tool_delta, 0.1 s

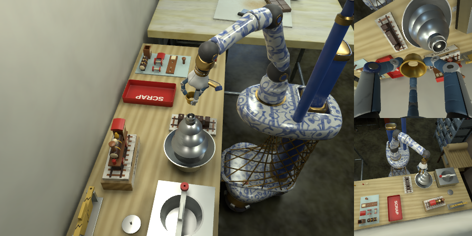R 62 832 879, -19 98 11, -85 -11 -52, 49, tips 0 -32 145, 28 17 146, -29 17 146. Base. Camera 1212, 0 74 67, 100 1 0

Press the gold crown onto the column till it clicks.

R512506494499500497485t500539477i452472461m545471464 B500500500
